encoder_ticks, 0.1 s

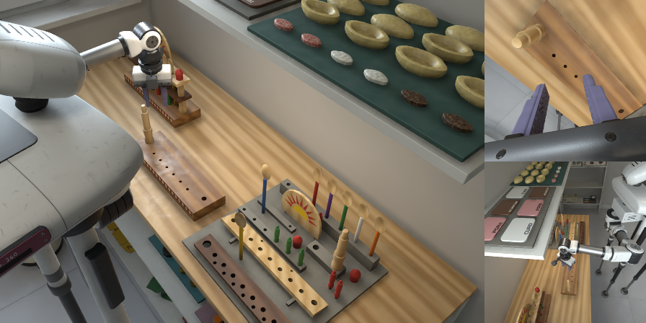R joints -89 104 81 103 74 96 118, 635 281 250, 0 0 -100, 72 -69 -1, 42. Torso joints 676. Base. Camera -81 -675 1101, 55 47 -69, 65 -76 0
1041,3231,2968,3219,2895,3138,3385,42,676,0,0,2048

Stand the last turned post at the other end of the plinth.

1066,3240,2950,3302,2874,3123,3297,42,676,0,0,2048
